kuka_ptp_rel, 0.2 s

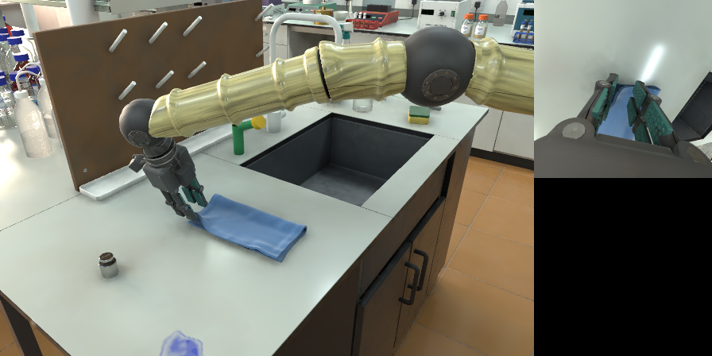R joints 105 9 -17 33 -6 -82 27, 971 -514 847, -23 -29 -93, -61 -71 37, 28. Torso joints 520. Camera 898 276 1328, -11 -87 -48, -99 13 -2

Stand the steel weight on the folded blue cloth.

PTP_REL {A1 3.94, A2 -1.14, A3 0.60, A4 4.50, A5 -0.04, A6 4.91, A7 -1.54}
